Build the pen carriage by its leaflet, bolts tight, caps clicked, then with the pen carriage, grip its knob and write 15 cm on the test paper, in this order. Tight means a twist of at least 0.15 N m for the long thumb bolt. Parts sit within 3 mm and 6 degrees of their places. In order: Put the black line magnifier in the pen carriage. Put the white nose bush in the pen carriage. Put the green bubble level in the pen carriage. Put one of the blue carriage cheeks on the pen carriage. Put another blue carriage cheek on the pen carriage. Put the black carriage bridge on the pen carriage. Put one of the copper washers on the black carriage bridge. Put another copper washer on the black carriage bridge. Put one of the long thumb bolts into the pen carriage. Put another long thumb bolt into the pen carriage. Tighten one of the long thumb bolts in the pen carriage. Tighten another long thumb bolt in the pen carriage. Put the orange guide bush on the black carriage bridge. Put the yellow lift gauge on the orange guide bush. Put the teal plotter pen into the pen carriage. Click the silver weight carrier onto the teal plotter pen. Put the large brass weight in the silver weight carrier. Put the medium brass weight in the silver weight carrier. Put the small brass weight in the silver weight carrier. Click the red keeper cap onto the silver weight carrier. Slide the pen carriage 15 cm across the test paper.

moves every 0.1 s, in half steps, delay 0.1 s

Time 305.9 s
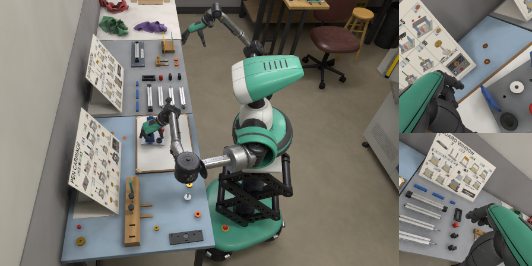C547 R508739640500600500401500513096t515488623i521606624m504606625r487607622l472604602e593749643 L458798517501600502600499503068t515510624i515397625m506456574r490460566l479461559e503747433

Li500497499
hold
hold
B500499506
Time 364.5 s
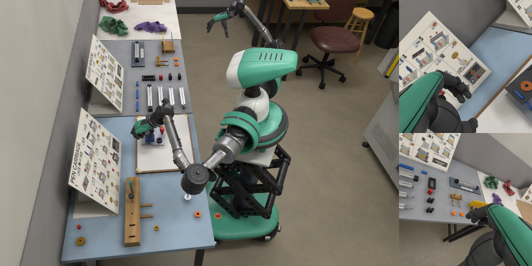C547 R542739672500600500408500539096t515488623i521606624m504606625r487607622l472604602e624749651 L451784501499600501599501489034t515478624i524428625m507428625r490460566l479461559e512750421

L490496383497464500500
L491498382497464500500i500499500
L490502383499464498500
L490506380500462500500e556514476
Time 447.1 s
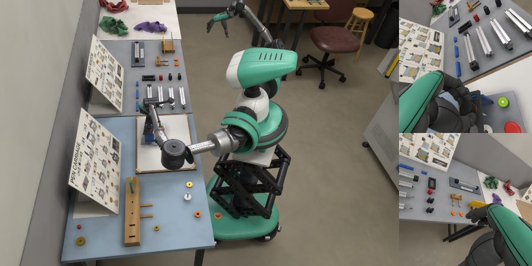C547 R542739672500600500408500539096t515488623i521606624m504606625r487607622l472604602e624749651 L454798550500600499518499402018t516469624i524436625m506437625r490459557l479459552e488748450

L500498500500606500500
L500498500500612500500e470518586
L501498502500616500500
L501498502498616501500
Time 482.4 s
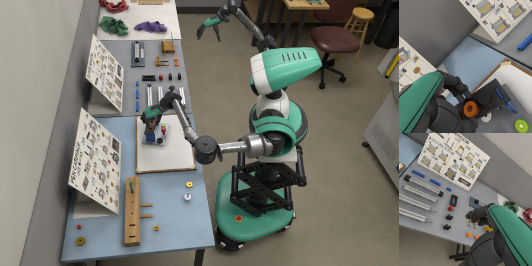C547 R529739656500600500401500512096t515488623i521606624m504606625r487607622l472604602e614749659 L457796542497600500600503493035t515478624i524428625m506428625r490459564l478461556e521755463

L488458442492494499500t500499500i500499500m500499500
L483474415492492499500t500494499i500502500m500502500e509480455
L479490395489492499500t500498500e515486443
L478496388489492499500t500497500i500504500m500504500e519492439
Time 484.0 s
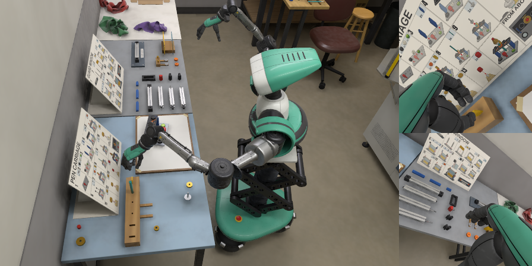C547 R529739656500600500401500512096t515488623i521606624m504606625r487607622l472604602e614749659 L443796466503597475599500511016t515468624i524437625m507436625r490460565l479461559e536752431

L495512475t500503501i500499500m500501500r500500501
L498506488498500501500
hold
hold
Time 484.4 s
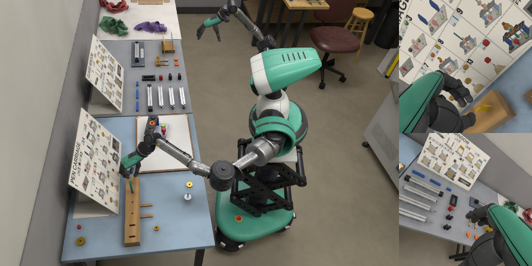C547 R529739656500600500401500512096t515488623i521606624m504606625r487607622l472604602e614749659 L442799459504596473599500513017t515469624i524437625m506437625r490460566l478461559e537753430

hold
hold
hold
L501500502
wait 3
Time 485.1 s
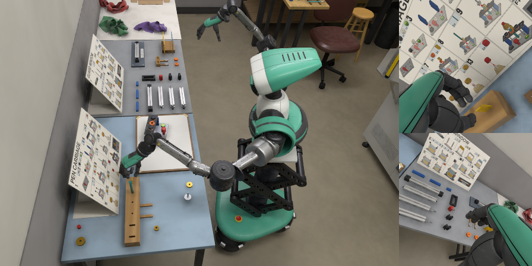C547 R529739656500600500401500512096t515488623i521606624m504606625r487607622l472604602e614749659 L442799459504596473599500513018t515470624i524437625m506437625r490460566l478461559e537753430

L500510503
L498522504
L498530504
L500530503
L501530502
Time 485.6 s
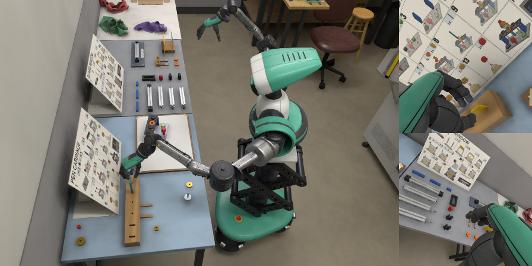C547 R529739656500600500401500512096t515488623i521606624m504606625r487607622l472604602e614749659 L442802460504596473599500513018t515470624i524437625m506437625r490460566l478461559e537755430

L500524500
L500514500
hold
hold
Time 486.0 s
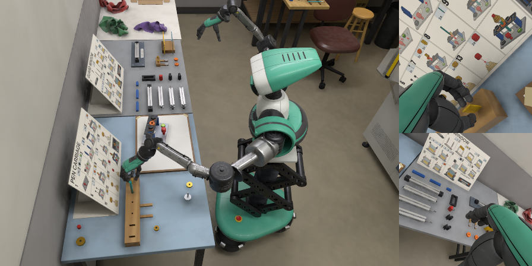C547 R529739656500600500401500512096t515488623i521606624m504606625r487607622l472604602e614749659 L442807460504596473599500513018t515470624i524437625m506437625r490460566l478461559e536757430

Lt500497500i500502500m500502500
Lt500495500i500504500m500504500
Lt500495500i500504500m500504500
Lt500495500i500505500m500504500
Lt500495500i500505500m500504500
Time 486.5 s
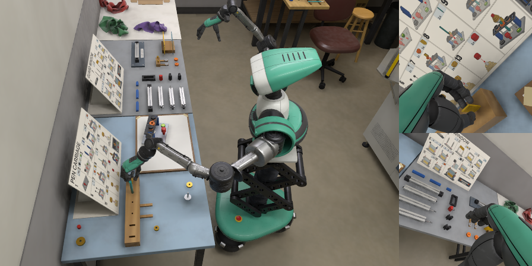C547 R529739656500600500401500512096t515488623i521606624m504606625r487607622l472604602e614749659 L442807460504596473599500513010t515466624i524440625m506441625r490460566l478461559e537757430

Lt500495500i500505500m500504500
Lt500495500i500505500m500505500
Lt500495500i500505500m500505500
Lt500496499i500502500m500501500
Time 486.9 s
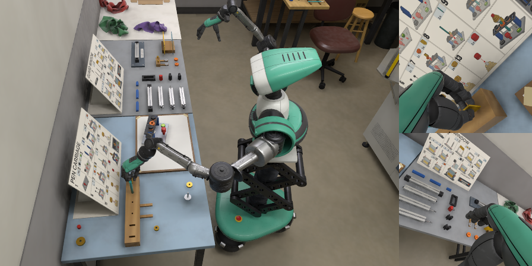C547 R529739656500600500401500512096t515488623i521606624m504606625r487607622l472604602e614749659 L442807460504596473599500513001t515461625i524446626m506445626r490460566l478461559e537757430

Lt501491496i499503498m500502498r500500498l501500499
Lt501485494i498505497m499504497r500500497l501500497
Lt501484494i498507497m499506496
Lt501486495m499507497r500500497l501500497
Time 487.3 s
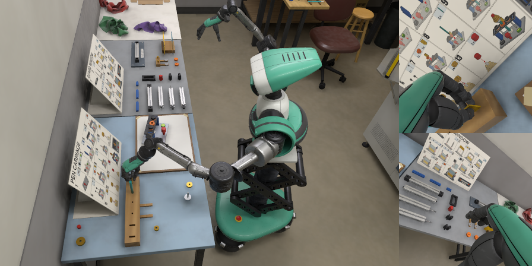C547 R529739656500600500401500512096t515488623i521606624m504606625r487607622l472604602e614749659 L442807460504596473599500513000t515459624i524446625m506445625r490460564l479461558e537757430

Lr500500497
Li498508497r500500497l500500498
Lr500500497l500500498
hold
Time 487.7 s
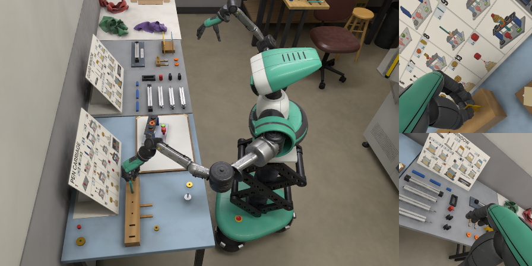C547 R529739656500600500401500512096t515488623i521606624m504606625r487607622l472604602e614749659 L442807460504596473599500513000t515459624i524446626m506446625r490460561l479460555e537757430

Lr500499497l500499498
L500492500
L500478500
L502464514500502500500r499499499l500499498
L506460542500504500500e489482512
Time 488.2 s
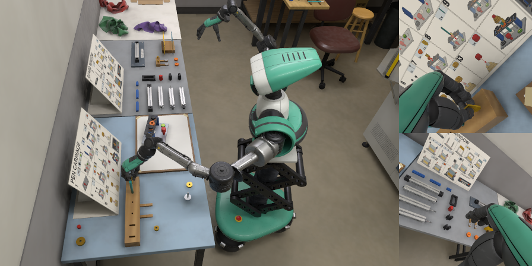C547 R529739656500600500401500512096t515488623i521606624m504606625r487607622l472604602e614749659 L442805460504596472599500513000t515459624i523446626m506446625r490459557l479459552e536756430

L510460573500506500500e481480524
L512462595500506500500r500499499e473482536
L514462606500506500500
L514462609500506500500
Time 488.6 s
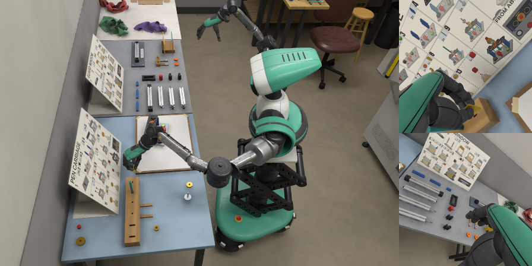C547 R529739656500600500401500512096t515488623i521606624m504606625r487607622l472604602e614749659 L444797475502596472600500509000t515459624i523446626m506446625r490458556l478459551e532752437

L514462609500508500500
L514466609500508500500
L514470609500508500500e472482566
L514474609500506500500e476480568
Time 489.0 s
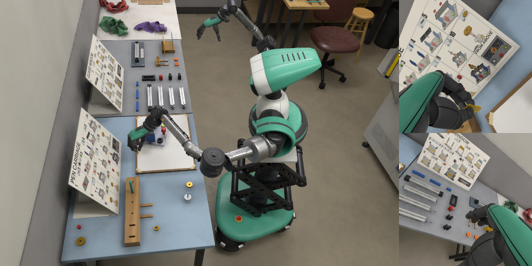C547 R529739656500600500401500512096t515488623i521606624m504606625r487607622l472604602e614749659 L446791495501596472600500504000t515459624i523446626m506446625r490458556l478459551e527751445

L515476611500506500500e477484575
L515482611500506500500e481490576
L513482612501508502500e483490582
L513486612500508500500e490490584
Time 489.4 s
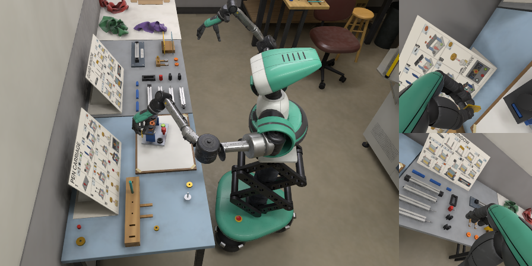C547 R529739656500600500401500512096t515488623i521606624m504606625r487607622l472604602e614749659 L448786520500596472600500499000t515459624i523446626m506446625r490458556l478459551e521747464

L514492606500508500500
L514506593500506500500
L510518568501506502500
L504528536
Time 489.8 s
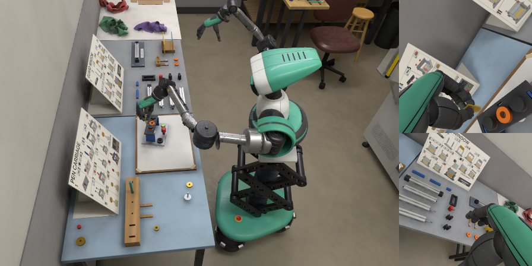C547 R529739656500600500401500512096t515488623i521606624m504606625r487607622l472604602e614749659 L451785540499596472600500494000t515459624i523446626m506446625r490458556l478459551e520747480

L502524512
hold
hold
L500500500
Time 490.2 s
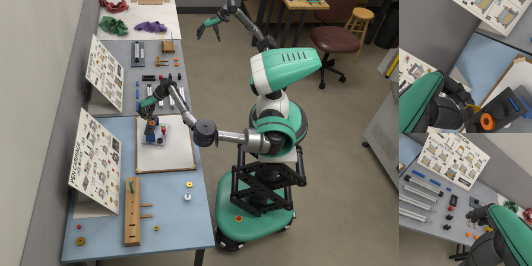C547 R529739656500600500401500512096t515488623i521606624m504606625r487607622l472604602e614749659 L451789543498596472600500493000t515459624i523446626m506446625r490458556l478459551e520748480

hold
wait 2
L503504500500502503500
L504510502500504506500
L505514503498504507500
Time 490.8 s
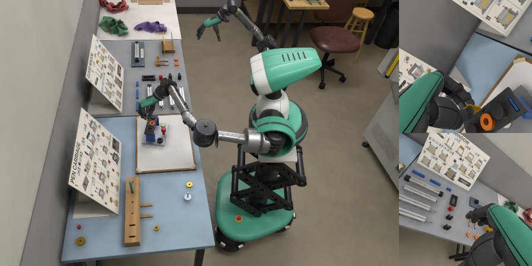C547 R529739656500600500401500512096t515488623i521606624m504606625r487607622l472604602e614749659 L451790543496596472600502492000t515459624i523446626m506446625r490458556l478459551e520749480

L504512502500504506500
L502510499
L500508497
L499506498
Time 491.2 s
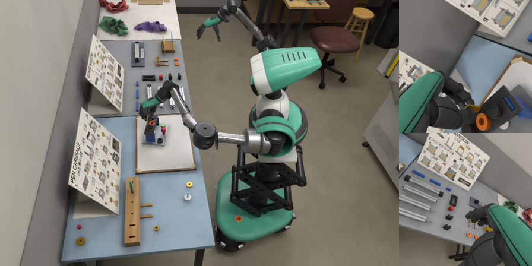C547 R529739656500600500401500512096t515488623i521606624m504606625r487607622l472604602e614749659 L452792543492596472599505490000t515459624i523446626m506446625r490458556l478459551e520750478

L499506498
L499508498
L502510499
hold
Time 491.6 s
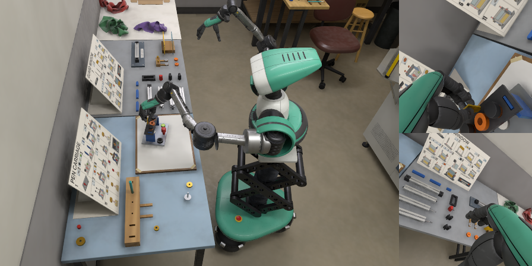C547 R529739656500600500401500512096t515488623i521606624m504606625r487607622l472604602e614749659 L451794543493596472599505490000t515459624i523446626m506446625r490458556l478459551e520751478

hold
hold
Lt500494498i499504498m500503498
Lt499500500i500501500m500501500
